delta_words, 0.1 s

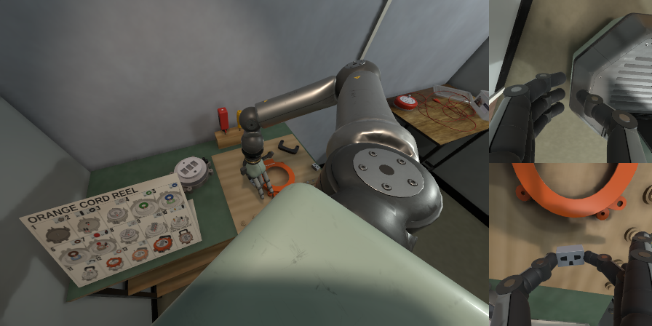R 42 650 412, 7 100 -2, 62 -6 -78, 31, tips 0 -25 145, 23 85 143, 0 24 146, -23 77 145. L -247 1102 -232, 0 100 1, 69 -1 72, 13, tips 0 17 145, 23 -15 147, 0 -15 147, -23 -15 147. Base. Head -46 52. Camera 1537, 0 79 62, 100 0 0

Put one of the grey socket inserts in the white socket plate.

R left 52 up 4 away 10 ccw 2 close 15t500510497i500505497m500486496r500500500 L right 0 tipaway 0 open 1t500500500i500499500m500499500r500499500 B500500500
